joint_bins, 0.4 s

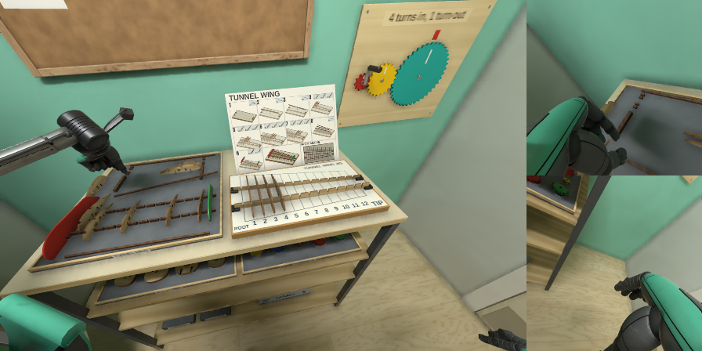R joints 83 111 -124 123 -164 17 -117, 301 -432 711, 0 0 -100, 100 0 0, 96, tips 15 -12 123, 21 106 124, 4 106 125, -13 107 122, -28 104 102. L joints 125 95 -115 104 45 -82 96, 466 599 960, 22 7 -97, -17 -98 -11, 4, tips 15 -33 124, 15 -61 125, 7 -43 74, -10 -40 66, -21 -39 59. Torso joints 218. Base. Head 15 30. Camera 155 24 1279, 74 23 -63, 26 -96 -4

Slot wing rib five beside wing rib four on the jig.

128 128 128 128 128 128 128 255 128 128 128 128 128 128 128 128 128 128 128 128 128 128 128 119 111 131 83 132 117 158 12 128 128 128 128 128 128 128 128 128 128 128 128 128 128 128 128 128 128 128 128 128
